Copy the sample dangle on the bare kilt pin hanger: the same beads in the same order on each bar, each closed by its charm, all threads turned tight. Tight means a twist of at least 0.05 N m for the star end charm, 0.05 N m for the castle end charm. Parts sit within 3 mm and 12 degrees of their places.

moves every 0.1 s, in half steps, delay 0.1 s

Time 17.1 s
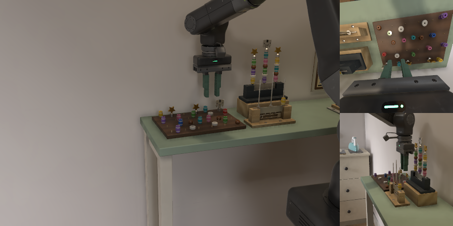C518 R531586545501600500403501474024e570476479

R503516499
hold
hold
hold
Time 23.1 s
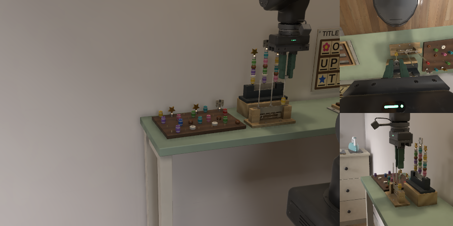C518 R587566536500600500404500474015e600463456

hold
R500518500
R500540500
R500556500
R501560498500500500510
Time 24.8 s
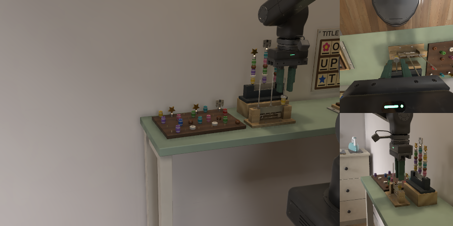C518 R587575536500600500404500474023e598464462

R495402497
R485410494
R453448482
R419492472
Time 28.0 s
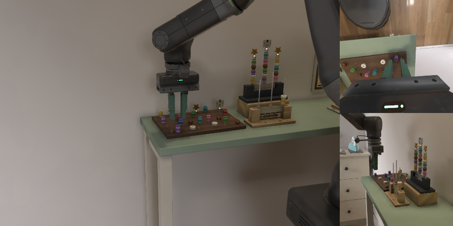C518 R504588508500600500404500474020e562473462

R503530499
R503532499
R503522499
R503510499500500500488
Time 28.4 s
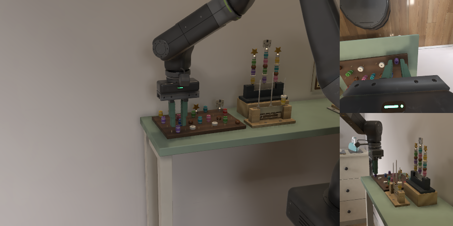C518 R504594508500600500404500474020e559475463

R503504499
hold
R500500500
hold
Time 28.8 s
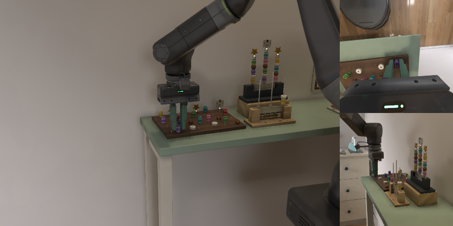C518 R504595508500600500404500473013e558476464

hold
R503498499500500500496
R503498499500500500504
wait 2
R511484501
R522468506
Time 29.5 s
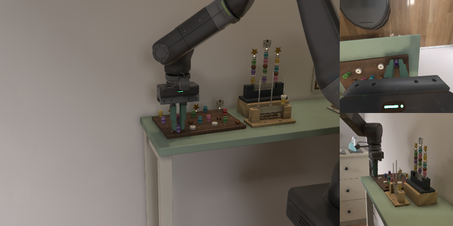C518 R504596508500600500404500474013e558476464

R545452514
R564442521
R576438525
R580440525
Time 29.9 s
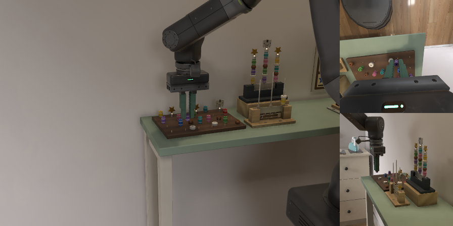C518 R513586511500600500404500474013e568471462

R580444525
R580446525
R581446528
R583448529
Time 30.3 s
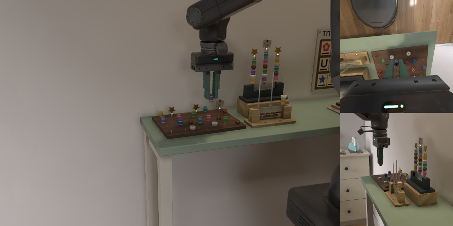C518 R530573517500600500404500474013e582466458

R585450528
R585452528
R585456528
R587458529
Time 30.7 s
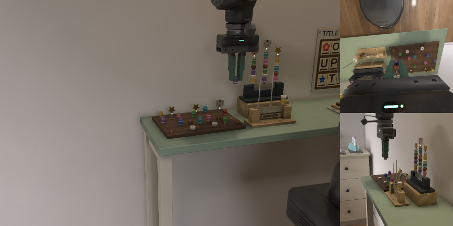C518 R549562523500600500404500473013e594463453

R589462530
R589468530
R591478531
R591490531
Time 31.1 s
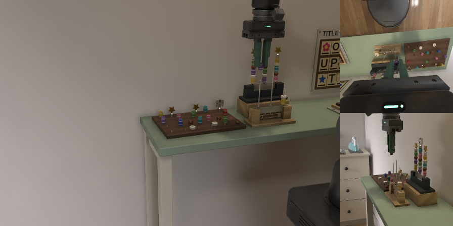C518 R568554530500600500404499473013e600462450

R581516528
R563540522
R536544514
R513534505
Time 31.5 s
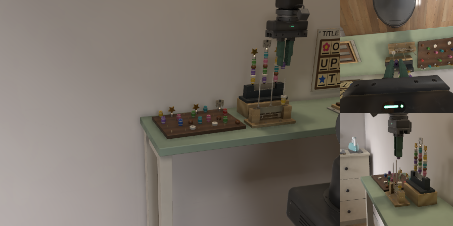C518 R585557535500600500404500473013e602462452

R503518499
hold
hold
hold
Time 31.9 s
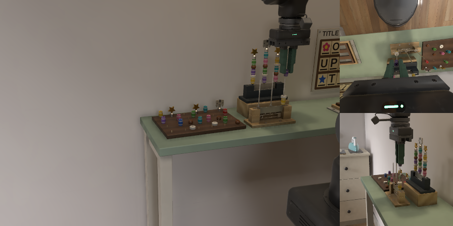C518 R587562536500600500404500474013e601462455

hold
R500500500
R498500499
R498500499
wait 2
R501502498
R501504498
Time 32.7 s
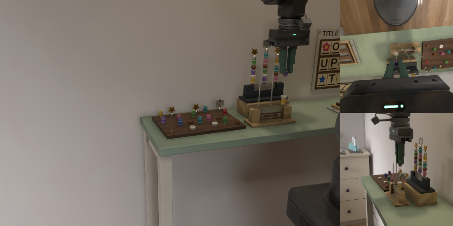C518 R587562536500600500404500474013e601462455

R501508498
R501510498
R500508500
hold
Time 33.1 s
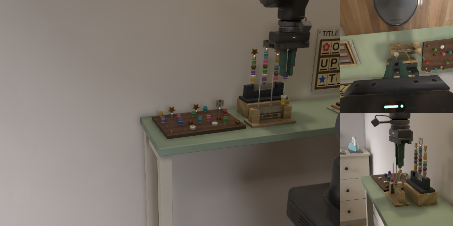C518 R587564536500600500404500474013e601463456

hold
hold
R501516498
R501534498
R500548500
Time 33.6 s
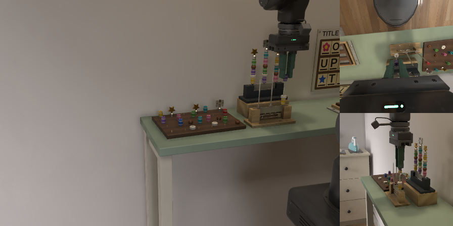C518 R587567536500600500404500474013e600463456

R501554498500500500510
R501540498500500500507
R501522498
hold
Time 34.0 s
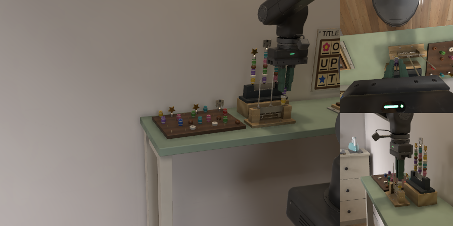C518 R587576536500600499404500474013e598464462

hold
hold
hold
R500500500
hold
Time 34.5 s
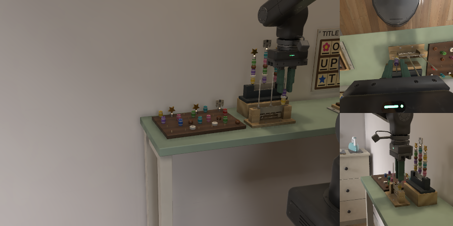C518 R587577536500600500404500474020e598464462

hold
hold
R501480498
R501456498
R499426497
